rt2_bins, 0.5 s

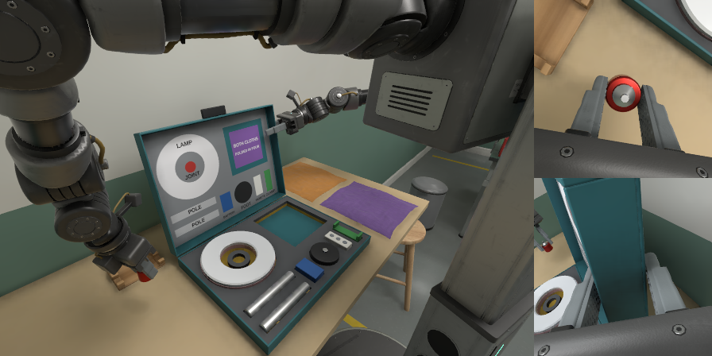R 554 156 262, 6 96 -26, 99 -10 -13, 40. L 256 608 106, 21 -27 -94, -78 -62 0, 30. Base. Camera -225 582 546, 77 -43 -47, -48 -88 2

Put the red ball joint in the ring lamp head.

0 128 128 128 128 128 128 164 129 93 127 128 128 128 198 128 128 128
